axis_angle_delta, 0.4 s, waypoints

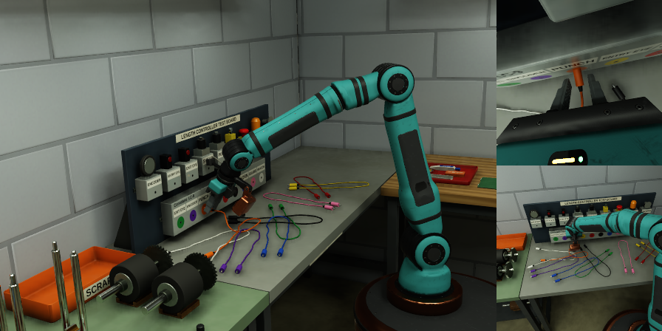R 606 501 66, 50 11 -86, 21 -98 0, 32. Camera -695 1761 668, 64 -72 -25, -75 -65 -5

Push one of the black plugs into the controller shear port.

position: -1.6 -1.3 1.7; rotation: -0.06 0.05 1.00 2.0
